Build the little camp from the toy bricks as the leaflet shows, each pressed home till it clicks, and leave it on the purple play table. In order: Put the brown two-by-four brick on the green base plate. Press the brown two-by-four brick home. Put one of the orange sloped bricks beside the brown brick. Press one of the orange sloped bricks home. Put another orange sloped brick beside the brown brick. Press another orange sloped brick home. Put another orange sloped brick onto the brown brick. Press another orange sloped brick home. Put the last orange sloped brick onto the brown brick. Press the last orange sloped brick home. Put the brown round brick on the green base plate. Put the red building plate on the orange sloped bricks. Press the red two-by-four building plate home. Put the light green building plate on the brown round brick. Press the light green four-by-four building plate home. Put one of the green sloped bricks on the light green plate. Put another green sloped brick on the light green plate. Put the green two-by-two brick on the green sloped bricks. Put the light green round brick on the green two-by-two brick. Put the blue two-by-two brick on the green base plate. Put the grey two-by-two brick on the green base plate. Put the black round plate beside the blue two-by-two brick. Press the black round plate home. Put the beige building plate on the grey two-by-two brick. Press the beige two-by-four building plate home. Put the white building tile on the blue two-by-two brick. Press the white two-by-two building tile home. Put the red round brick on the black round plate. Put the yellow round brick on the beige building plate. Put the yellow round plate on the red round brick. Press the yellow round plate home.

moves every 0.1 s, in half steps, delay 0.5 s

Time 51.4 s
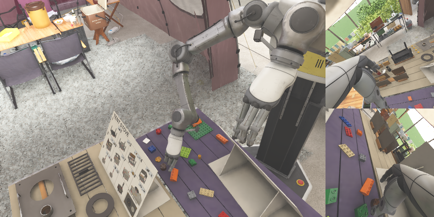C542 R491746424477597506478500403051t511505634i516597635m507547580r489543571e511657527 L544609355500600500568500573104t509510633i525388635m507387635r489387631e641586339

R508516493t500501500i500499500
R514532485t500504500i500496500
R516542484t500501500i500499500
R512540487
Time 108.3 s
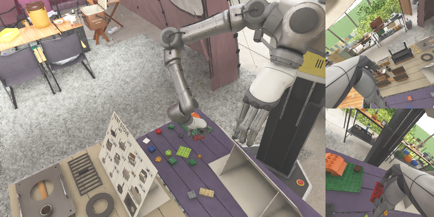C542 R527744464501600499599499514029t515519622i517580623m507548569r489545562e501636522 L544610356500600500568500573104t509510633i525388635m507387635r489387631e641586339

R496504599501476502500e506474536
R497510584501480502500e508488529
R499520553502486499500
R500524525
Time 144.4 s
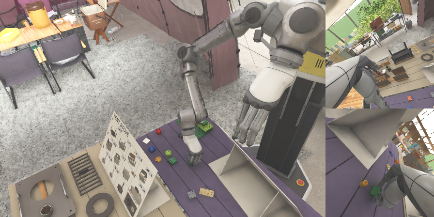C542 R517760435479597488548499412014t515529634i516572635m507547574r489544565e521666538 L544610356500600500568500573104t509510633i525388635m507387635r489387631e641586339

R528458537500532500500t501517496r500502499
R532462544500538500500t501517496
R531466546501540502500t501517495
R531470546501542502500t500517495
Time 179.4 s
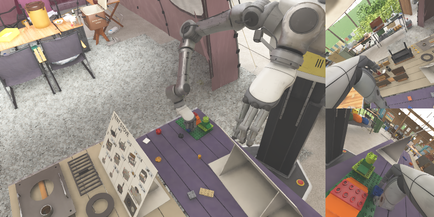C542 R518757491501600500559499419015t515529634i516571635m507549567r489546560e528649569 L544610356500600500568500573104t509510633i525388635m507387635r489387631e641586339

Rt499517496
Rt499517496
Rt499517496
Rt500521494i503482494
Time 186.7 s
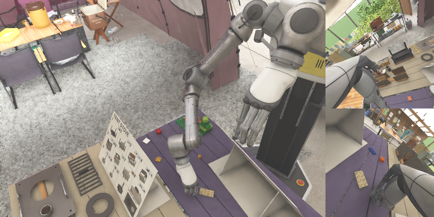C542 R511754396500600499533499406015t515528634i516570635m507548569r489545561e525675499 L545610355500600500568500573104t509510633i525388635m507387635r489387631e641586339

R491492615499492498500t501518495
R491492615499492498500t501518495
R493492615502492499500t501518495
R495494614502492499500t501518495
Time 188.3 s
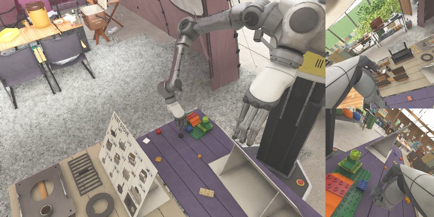C542 R505749491500600499551499414015t515528634i516570635m507548567r489546560e526644570 L544609356500600500568500573104t509510633i525388635m507387635r489387631e641586339

Rt501518495
R502498499t501518495
Rt501518495
Rt501518495
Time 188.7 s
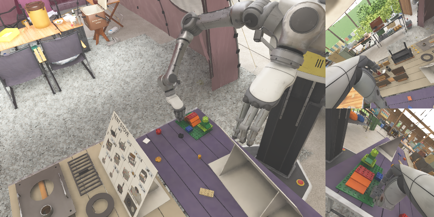C542 R505752509500600498553498415015t515528634i516570635m507548567r489546560e530642576 L545609356500600500568500573104t509510633i525388635m507387635r489387631e641586339

R504498494500496500500t501518495
R506498487502494499500t501518495
R507498485502494499500t501518495
R506498487500494500500t501518495
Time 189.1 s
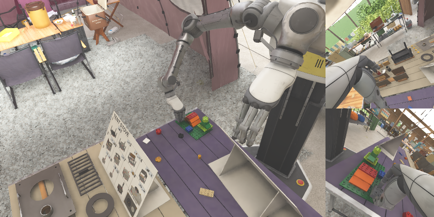C542 R505755510501600499553499415015t515528634i516570635m507548567r489546560e531644575 L544610355500600500568500573104t509510633i525388635m507387635r489387631e641586339

R504496492t501518495
R503496497500498500500t501518495
Rt501518495
Rt500518495
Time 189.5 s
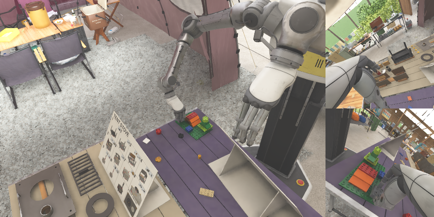C542 R505755509501600499555499416015t515528634i516570635m507548567r489546560e530645575 L544609356500600500568500573104t509510633i525388635m507387635r489387631e641586339

R503500501t500518495
R503502501t500518495
R503506501499498503500t500518495
R500508500t500518495e495506491
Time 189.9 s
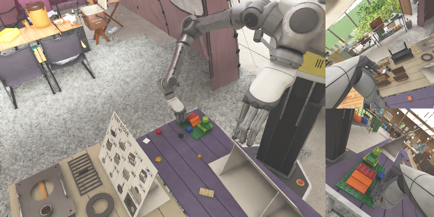C542 R506755507501600500557499418015t515528634i516570635m507548567r489546560e530645574 L544610356500600500568500573104t509510633i525388635m507387635r489387631e641586339

R500506500500500500500t500518495
R499502498t500518495
R503502497t500518495
R508502497t500518496i503484496
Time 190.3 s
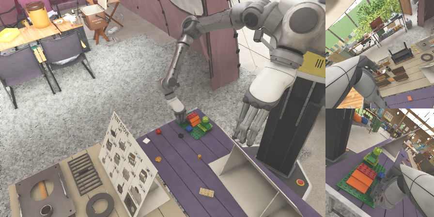C542 R506756507501600500557499418015t515528634i516570635m507548567r489546560e530645573 L544610356500600500568500573104t509510633i525388635m507387635r489387631e641586339

R509500501t500518496
R506502506t500518495
R503502508t500518495
R498500505t500518495
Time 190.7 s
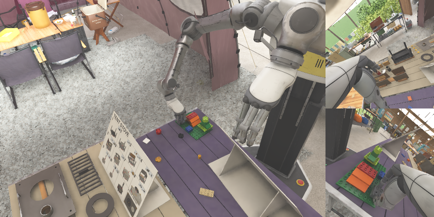C542 R505757507501600499558499418015t515528634i516570635m507548567r489546560e529646572 L544609356500600500568500573104t509510633i525388635m507387635r489387631e641586339

R496500501t500517495
R499500498t500517495
R504500499t500517495
Rt500517496i502483495
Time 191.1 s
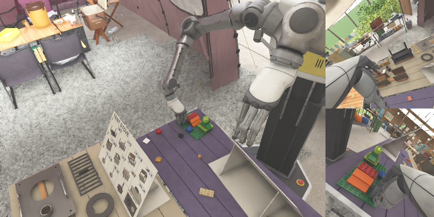C542 R506757507501600499558499418015t515529634i517571636m507548567r489546560e530646573 L544610356500600500568500573104t509510633i525388635m507387635r489387631e641586339

Rt500517496
Rt500517495
Rt500518495
R504502499t501521494i503481494
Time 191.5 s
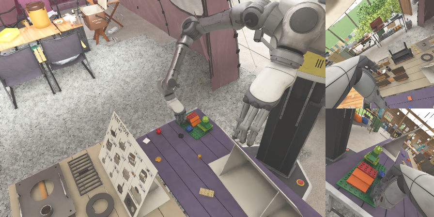C542 R505757507501600499558499418015t515529634i517571636m507548567r489546560e529646572 L545609356500600500568500573104t509510633i525388635m507387635r489387631e641586339

R504508499t502528491i504474490
R504514501t502529490
R504518501t502529490i504474490
R504520501t502529490
Rt503528491i503473490
Rt503528491i502473489
Rt503528491
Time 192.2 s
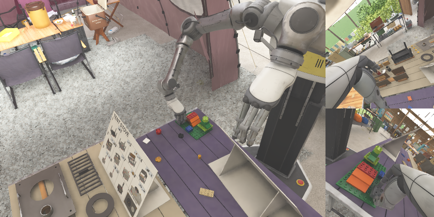C542 R505757507500600499558499418014t515528634i517570635m507548567r489546560e530647572 L545609356500600500568500573104t509510633i525388635m507387635r489387631e641586339

Rt503528491
Rt502527492i501475491
R505510502t502524493i500478492
R505504502t502518496i501484495
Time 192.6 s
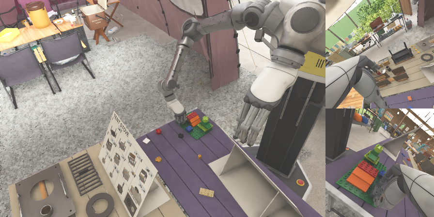C542 R505759507500600499557499418014t515528634i519569635m507548567r489546560e530648572 L545609356500600500568500573104t509510633i525388635m507387635r489387631e641586339

R503502501t500506499i502494499
R503500501t500500499i501500500
Rt500500499i501500500
R504498501t500499500i501500500
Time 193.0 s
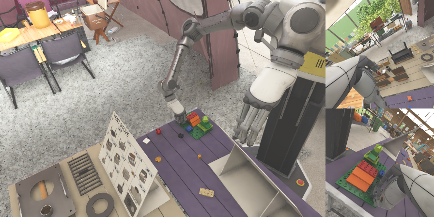C542 R505759507500600499557499418014t515528634i520569635m507548567r489546560e530648572 L545610355500600500568500573104t509510633i525388635m507387635r489387631e640586339

R504486501
R503472501t500498500i502502500
R502462499
R502458499i500503500m500500502r500499502
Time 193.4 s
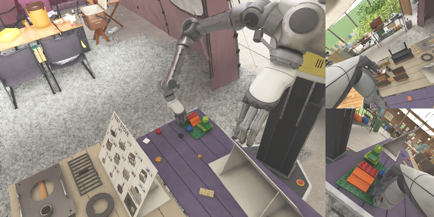C542 R506758507501600499558499418017t515527634i518570635m507548567r489546560e530648572 L544610356500600500568500573104t509510633i525388635m507387635r489387631e641586339

R502454499i498503500m500499506r500498505
R502454499i497503500m500499506r500499506
R503470501t500501501i497502500m499500507r500499506
Ri498502500m499500506r500499506
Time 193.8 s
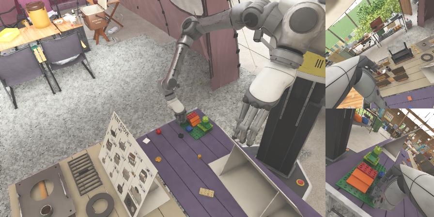C542 R506756507501600499558499418019t514525634i520571635m507548567r489546560e530645573 L544609356500600500568500573104t509510633i525388635m507387635r489387631e641586339

Rm500500505
hold
Rm500500502r500500501
hold
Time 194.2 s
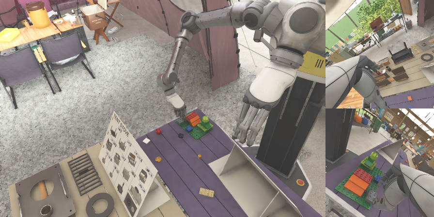C542 R506748507500600499558499418021t514524633i519575635m507547572r489545564e528638576 L544609356500600500568500573104t509510633i525388635m507387635r489387631e641586339

Rt500499500i500502500
Rt499492501i499510502
Rt497480501i499522501
Rt496471499i500525499
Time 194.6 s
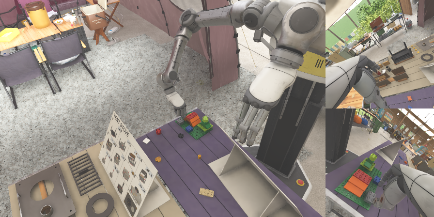C542 R506746507501600499558499418021t514524634i517577635m507547579r489543571e528637576 L544609356500600500568500573104t509510633i525388635m507387635r489387631e641586339

Rt496474497i501523497
hold
Rt499494499
hold
hold
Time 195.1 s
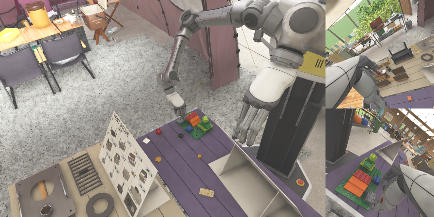C542 R506746507501600499558499418044t512510636i516595637m507547580r489543571e528637576 L544609356500600500568500573104t509510633i525388635m507387635r489387631e641586339

R501498485500506500500t501506501i500497501
R497500467500514500500t501510501i499493501
R492502448498520501500t502511500i500490501e489516481
R492504435498524501500t502510500i500490500
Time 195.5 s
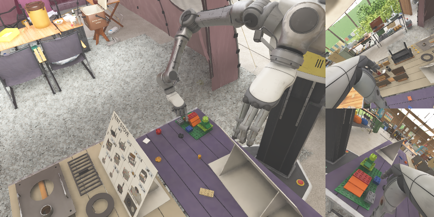C542 R506746507501600499558499418074t509489633i517612634m507547580r489543571e528637576 L544609356500600500568500573104t509510633i525388635m507387635r489387631e641586339

R492504429497528499500t502509498i500491500
R493504431497528499500t502510495i500491497
R494502445498522501500t503510492i500490494
R497502461498514501500t503510490i500490490
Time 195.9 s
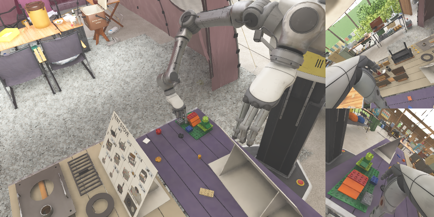C542 R505746504501600499554499416066t510496634i516608635m507547580r489543571e528638575 L544609356500600500568500573104t509510633i525388635m507387635r489387631e641586339

R499500479498508501500t501503495i500490491
Rt501502497i500496495
Rt500501499i500497498
R503496501501500502500
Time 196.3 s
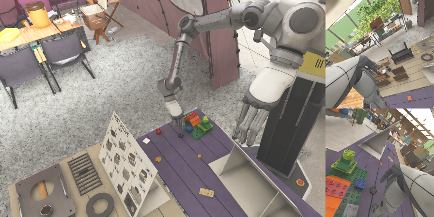C542 R502748488502600498535497406042t513512630i516593634m507547580r489543571e526643571 L544610355500600500568500573104t509510633i525388635m507387635r489387631e641586339

Rt500502500
Rt499500502i500497499
R504502499t500500499i500499500
R509518495t500499500
